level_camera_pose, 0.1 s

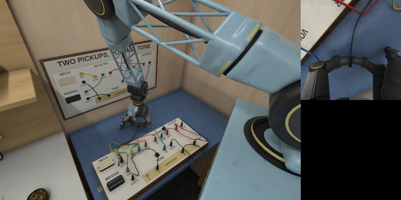R -59 699 691, -1 100 0, -98 -1 17, 1, tips 0 -14 157, 30 103 172, 0 10 160, -30 107 171. Base. Camera 724, 1 59 81, 100 -2 0
R485675423499600500402499517001t500500500i500500500m500500500r500500500 B500500500

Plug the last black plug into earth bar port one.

R485674422500600500402500517000t500507496i500491504m500486492r500493504
